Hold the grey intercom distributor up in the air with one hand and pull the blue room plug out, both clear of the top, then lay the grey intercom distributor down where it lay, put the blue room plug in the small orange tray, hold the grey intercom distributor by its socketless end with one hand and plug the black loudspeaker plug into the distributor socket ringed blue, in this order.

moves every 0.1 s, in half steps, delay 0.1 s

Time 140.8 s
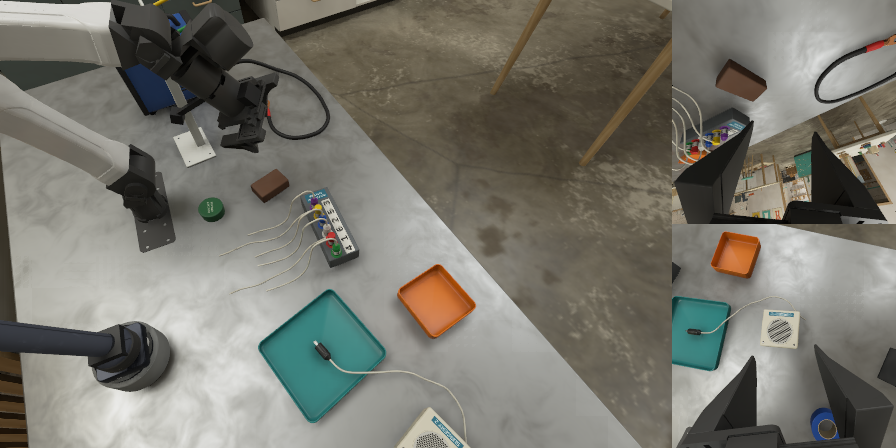C558 R530622233530584545584499446075 L465621376554581521513467594075

hold
R496498503498498499500 L501500498497498501500
R493496505495494497496 L501498494491494500500
R484494514490488493500 L505496489484486501500
R475492523483482489497 L510494485475478501500
R468488533476474486500 L515494478468470502500
R466482541471470481496 L516496472462462501500
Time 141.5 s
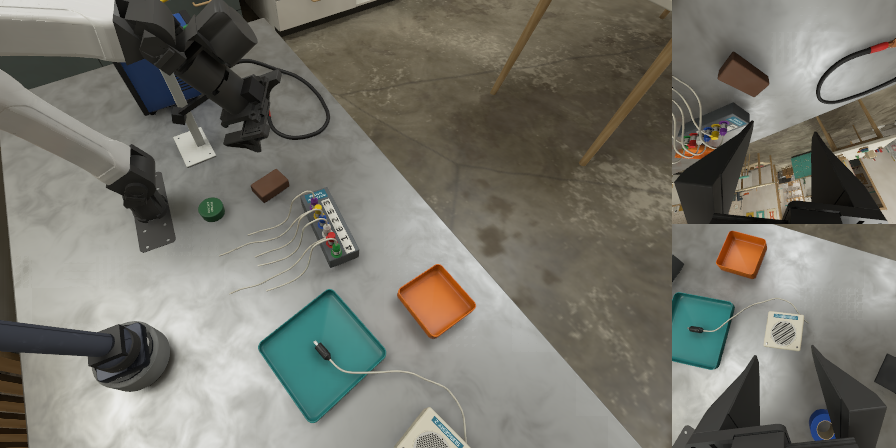C558 R529620236531584544587493451068 L466620375553582519508472596075

R467478544467466477500 L519498467457458501500
R466474546465464476496 L518500464454454502500
R466474546463464475500 L520502463454452504500
R464478545463466475496 L520504463454452504500
R465480543461466474500 L520506463455452505500
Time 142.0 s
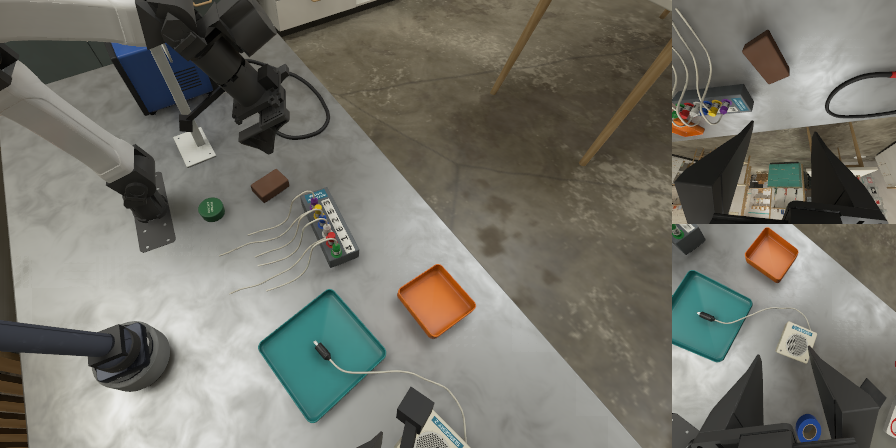C558 R522614247534586538593473475056 L471620372549586512486494599075

R466482541461468474497 L518506464455450505500
R469486540461470474500 L519504465456450507500
R468488542461470474496 L519504465456450507500
R469490540460470473500 L519504465455450509500
R472490540460470473496 L519506467457450510500
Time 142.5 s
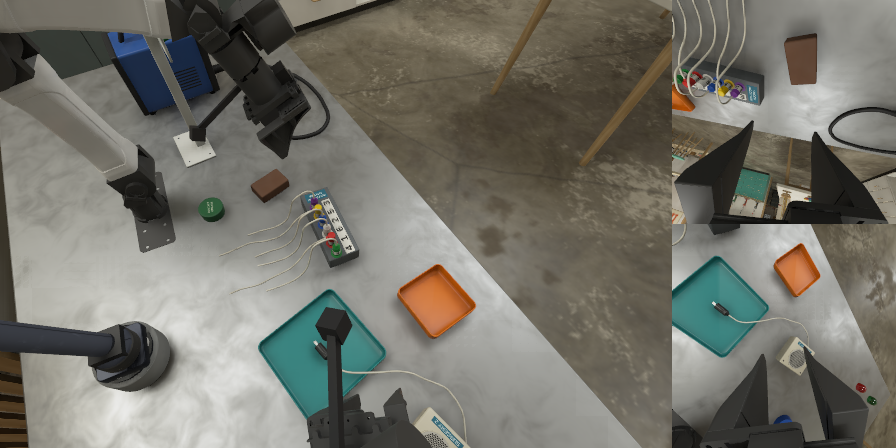C558 R513610260540586530589455509049 L476621366544590504458517589075

R474488539460470472500 L518508469457448510500
R474488539460468472496 L519510471458448513500
R473486540461468470500 L519510471460448514500
R473484542460466469496 L520510472460448514500
R473482542460466467500 L520508472460448514500
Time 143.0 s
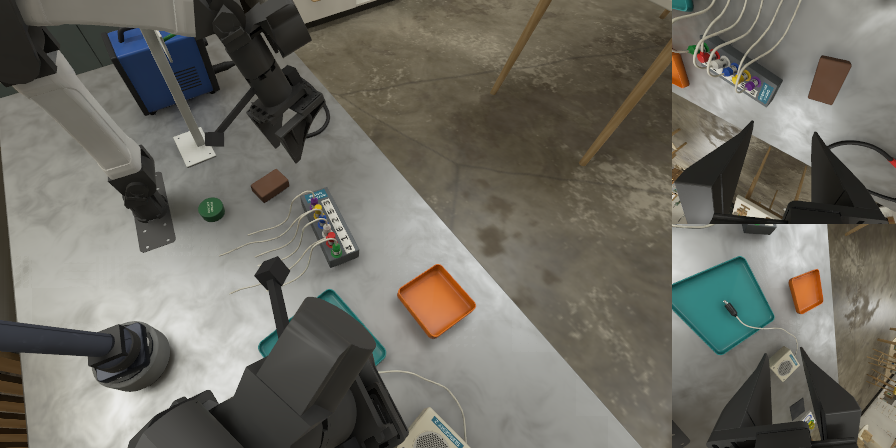C558 R507607270547585524577447536037 L479623363539592496436530571075

R474480543460464467496 L520508474461448516500
R475482541460464467500 L520508474461448516500
R474486543460464467497 L520508474463448517500
R472490544459464466500 L520510474462448519500
R473492542460462467496 L520510477462448519500
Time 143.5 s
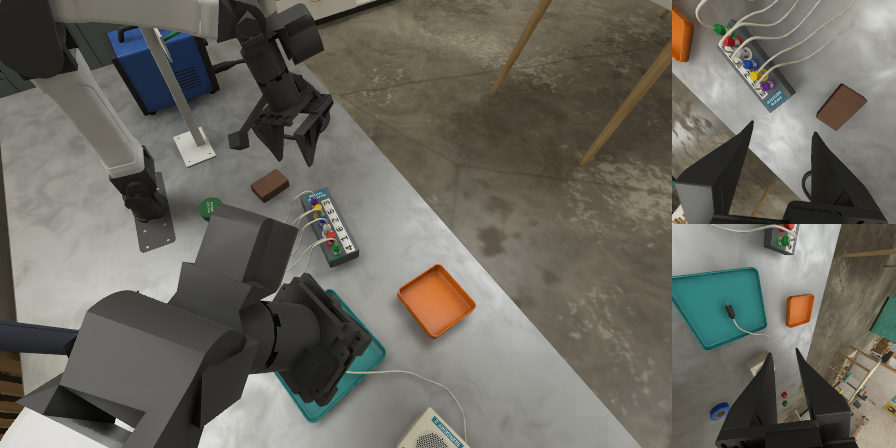C558 R500603282556580521555445563030 L483625359533594487417535543075

R473492542461462465500 L520510477462450519500
R473492545461462465496 L520510477462450519500
R474494548461462465500 L520508477463450522500
R475492550461462465496 L520508478463450522500
R475492546462462468500 L519508480463450524500
